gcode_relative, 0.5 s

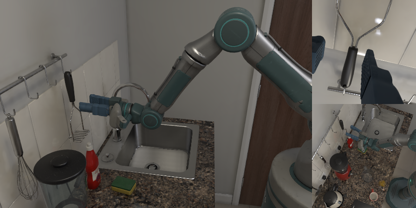R 823 -49 446, 100 0 4, 0 100 4, 60. Camera 414 743 873, 17 -88 -44, -98 -18 0

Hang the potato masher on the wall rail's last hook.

G91 G1 X-62.5 Y-0.2 Z-0.3
